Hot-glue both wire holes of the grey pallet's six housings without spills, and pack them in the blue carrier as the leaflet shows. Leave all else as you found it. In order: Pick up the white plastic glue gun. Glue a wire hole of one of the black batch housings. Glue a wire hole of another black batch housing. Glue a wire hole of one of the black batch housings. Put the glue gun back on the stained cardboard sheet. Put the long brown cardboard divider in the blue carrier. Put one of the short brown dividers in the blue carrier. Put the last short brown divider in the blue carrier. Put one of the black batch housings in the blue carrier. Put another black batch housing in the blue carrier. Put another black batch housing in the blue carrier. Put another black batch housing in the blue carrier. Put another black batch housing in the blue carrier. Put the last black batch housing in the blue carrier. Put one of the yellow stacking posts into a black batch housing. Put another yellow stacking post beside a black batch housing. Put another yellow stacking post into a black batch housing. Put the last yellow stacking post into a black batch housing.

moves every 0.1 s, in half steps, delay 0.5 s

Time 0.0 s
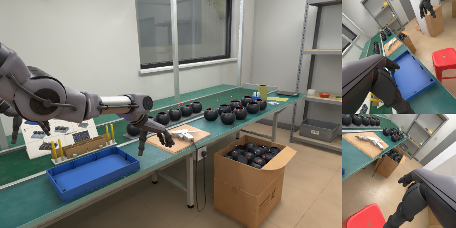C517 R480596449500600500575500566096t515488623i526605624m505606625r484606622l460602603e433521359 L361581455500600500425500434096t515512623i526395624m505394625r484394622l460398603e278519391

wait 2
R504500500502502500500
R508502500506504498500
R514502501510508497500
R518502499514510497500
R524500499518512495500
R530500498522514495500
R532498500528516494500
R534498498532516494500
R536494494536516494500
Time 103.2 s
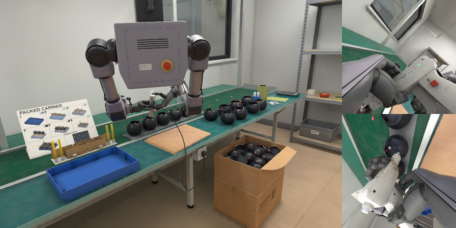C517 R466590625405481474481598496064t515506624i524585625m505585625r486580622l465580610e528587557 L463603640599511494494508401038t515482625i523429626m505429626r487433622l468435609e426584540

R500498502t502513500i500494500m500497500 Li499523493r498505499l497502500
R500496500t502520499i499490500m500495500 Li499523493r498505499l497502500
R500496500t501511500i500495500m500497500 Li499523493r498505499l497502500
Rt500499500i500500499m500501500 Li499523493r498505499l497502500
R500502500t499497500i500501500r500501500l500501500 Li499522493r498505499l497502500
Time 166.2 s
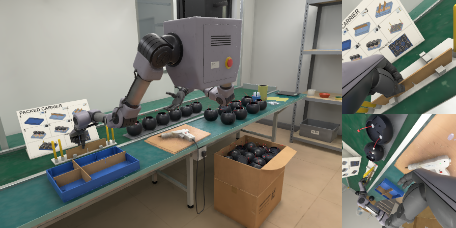C517 R490590613431482430486598488088t515495624i525598625m505598626r485598622l462595607e578580582 L364639555500600500567500426000t515462625i521446626m505446626r489460566l473463559e446577492

L500418498500502500500r500500497l500500498
L509422491500510500500
L521446479498522498500r500499497l500499498
L532470468498534498500
L539486460500544498500
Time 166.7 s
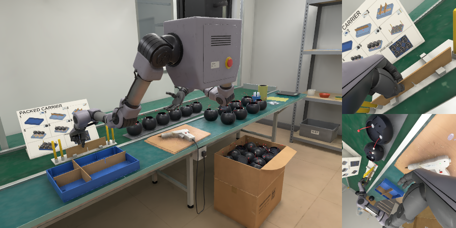C517 R490590613431482430486598488088t515495624i525598625m505598626r485598622l462595607e578580582 L365636555500600500567500426000t515460624i521446625m505447625r489460562l473463556e446577491

L545498457500548498500r500499498l500499498
L545500455500550498500
L545500457500550498500
L545500455500550498500
L545502455500550498500r500499500l500499499
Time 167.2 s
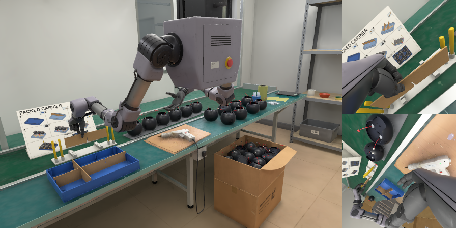C517 R490590613431482430487598488088t515495624i525598625m505598626r485598622l462595607e578580582 L368620551499600500555500416000t515460624i521446625m505447625r488459558l473462553e446580484

L543500457500550498500
L545500455500550498500
L545500453500550498500
L545500455500550498500
L545500457500550498500
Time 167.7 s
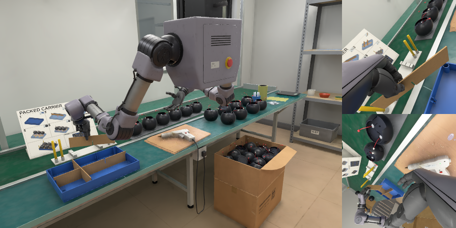C517 R490590613431482430486598488088t515495624i525598625m505598626r485598622l462595607e578580582 L381619539499600499512500401000t515460624i521446625m505447625r488458556l473461551e445582466

L545500457500550496500
L543500457500548496500
L543500455500548498500
L543502457500546498500
L528502474500530498500
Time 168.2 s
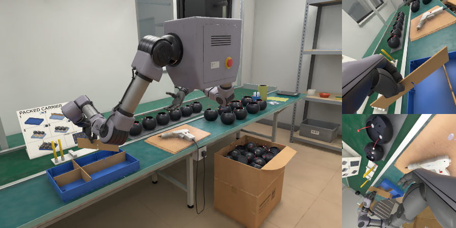C517 R490590612431482430487598488088t515495624i525598625m505598626r485598622l462595607e578580582 L393619527499600500466499406000t515460624i521446625m505447625r488457556l472460550e443580453

hold
hold
hold
L500516500504508496500
L498530500510516493500
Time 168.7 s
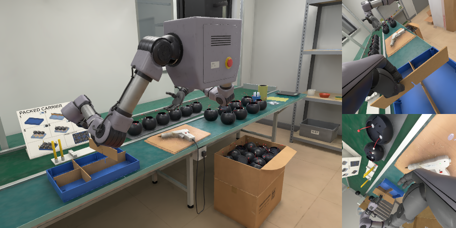C517 R490590613431482430486598488088t515495624i525598625m505598626r485598622l462595607e578580582 L405619515499600500428500430000t515460624i521446625m505447625r488457556l472460550e442578444

L498530500508512495500
L498522500
L500518500
L502518500
L502512496
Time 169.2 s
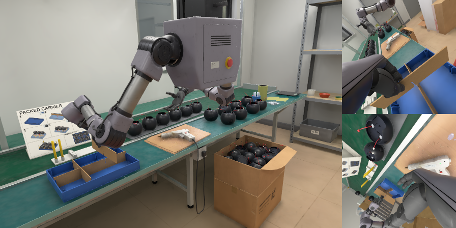C517 R490590612431482430486598488088t515495624i525598625m505598626r485598622l462595607e578580582 L406620514501600502423502436000t515460624i521446625m505447625r488457556l472460550e442578445

L504506494
L502506496498500498500
L500510500496500496500
L498510502496500496500
L498512502496500496500
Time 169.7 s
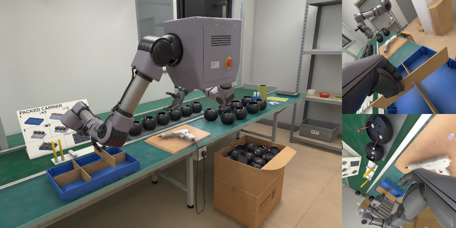C517 R490590613431482430486598488088t515495624i525598625m505598626r485598622l462595607e578580582 L406626514504600505420506440000t515460624i521446625m505447625r488457556l472460550e443579448

L498518502
L500524502498500500500
L500526500
L500528500
L500528500
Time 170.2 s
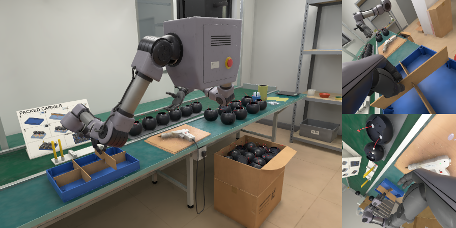C517 R490590613431482430486598488088t515495624i525598625m505598626r485598622l462595607e578580582 L407629514506600504420507440000t515460624i521446625m505447625r488457556l472460550e444580449

L500524500
L500514500
hold
hold
Lt501488495i499507497m500505497
